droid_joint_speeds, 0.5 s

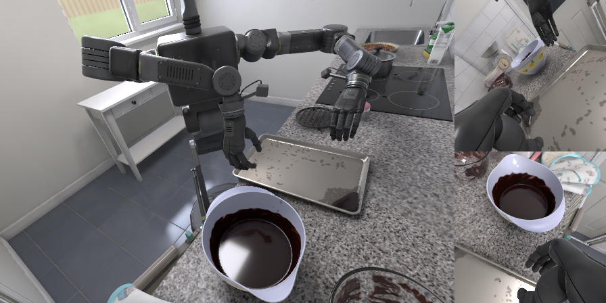R joints 111 7 -110 90 -86 69 -45, 469 76 135, -11 50 -86, 64 -63 -45, 36, tips 15 21 124, 21 72 126, 4 72 125, -13 73 121, -28 75 109. L joints 37 86 -40 106 116 -44 -46, 436 358 116, 22 -13 -97, -61 75 -24, 36, tips 15 -21 125, 21 -72 126, 4 -72 126, -13 -73 121, -27 -75 109. Torso joints 343. Camera 951 -54 543, -79 9 -61, 21 97 -13

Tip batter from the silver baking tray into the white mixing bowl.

[0.27, 0.36, -0.05, 0.18, 0.04, 0.13, 0.16, 0.62, 0.000, 0.000, 0.000, 0.000, 0.000, 0.000, 0.000, 0.000, 0.000, 0.000, 0.000, 0.000, 0.000, 0.000, 0.000, 0.58, -0.60, -0.11, -0.16, -0.47, -0.37, 0.18, 0.62, 0.000, 0.000, 0.000, 0.000, 0.000, 0.000, 0.000, 0.000, 0.000, 0.000, 0.000, 0.000, 0.000, 0.000, 0.000, -0.002]
